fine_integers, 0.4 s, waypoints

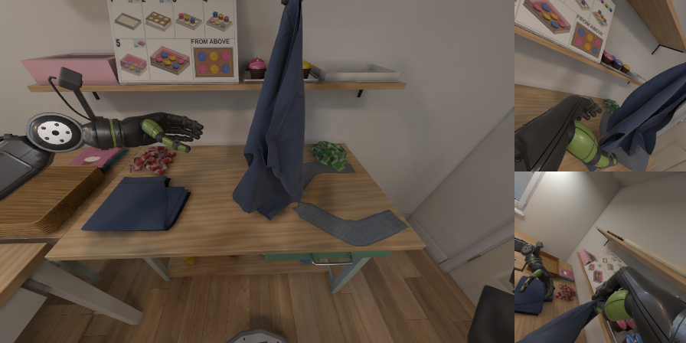R 519 -119 1446, 27 42 -87, 46 73 50, 0, tips 15 40 125, 22 51 126, 5 51 126, -12 47 122, -28 49 109. L 496 103 1203, -16 -91 -38, -98 18 0, 78, tips 15 0 125, 21 -93 125, 4 -93 125, -13 -94 122, -28 -95 107. Base. Head -7 40. Camera 108 -10 1408, 76 -9 -65, -12 -99 0
51875,-11892,144641,8059,27893,7500,0,1457,4013,12455,2201,5106,12592,457,5071,12598,-1238,4677,12203,-2763,4871,10937,49565,10264,120270,13278,-15895,8986,7836,1452,20,12468,2120,-9299,12538,394,-9334,12522,-1260,-9354,12174,-2813,-9491,10680,0,0,0,-1215,6999

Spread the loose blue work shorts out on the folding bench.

51952,-12039,144735,8414,27742,7448,0,1938,7485,10660,1833,3026,11595,521,3952,12052,-1238,4670,12203,-2754,4867,10937,49420,10051,120336,13572,-15806,9086,7869,1486,67,12448,2123,-9343,12542,394,-9352,12522,-1266,-9372,12173,-2837,-9465,10707,0,0,0,-1191,6999
